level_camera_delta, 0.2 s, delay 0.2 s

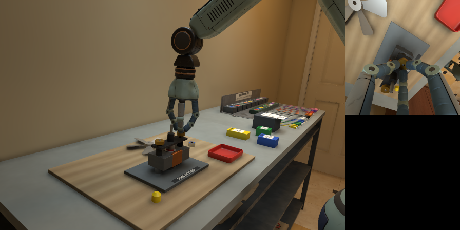R 40 215 737, 0 100 0, 79 0 -61, 14, tips 0 -15 147, 12 9 147, -12 9 147. Base. Camera 353, 2 24 97, 100 -7 0

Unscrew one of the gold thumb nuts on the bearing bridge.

R501499500500519500507t500500500i507501503m496500501
